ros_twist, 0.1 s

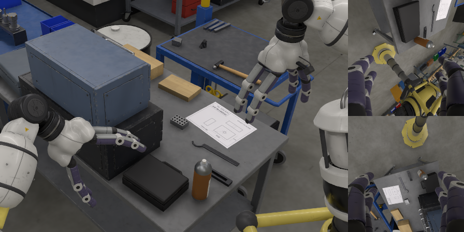R 571 0 485, 0 0 -100, -37 93 0, 202, tips 29 -117 235, 29 116 235, -29 116 235, -29 -116 235. L 506 528 297, -3 -66 -75, 36 -71 61, 202, tips 29 117 235, 29 -117 234, -29 -117 234, -29 117 234. Camera -424 526 1269, 76 -15 -63, -16 -99 5

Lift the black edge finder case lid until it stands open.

right_twist: {linear: {x: 0.000, y: -0.001, z: 0.000}, angular: {x: 0.00, y: 0.00, z: 0.00}}
right_gripper: {position: 0.202}
right_thumb: {thumb_x: 0.000, thumb_y: 0.000, thumb_z: 0.000}
right_index: {index_x: 0.000, index_y: 0.000, index_z: 0.000}
right_middle: {middle_x: 0.000, middle_y: 0.000, middle_z: 0.000}
right_ring: {ring_x: 0.000, ring_y: 0.000, ring_z: 0.000}
left_twist: {linear: {x: 0.026, y: -0.030, z: 0.009}, angular: {x: 0.11, y: -0.04, z: -0.11}}
left_gripper: {position: 0.202}
left_thumb: {thumb_x: 0.000, thumb_y: 0.000, thumb_z: 0.000}
left_index: {index_x: 0.000, index_y: 0.000, index_z: 0.000}
left_middle: {middle_x: 0.000, middle_y: 0.000, middle_z: 0.000}
left_ring: {ring_x: 0.000, ring_y: 0.000, ring_z: 0.000}
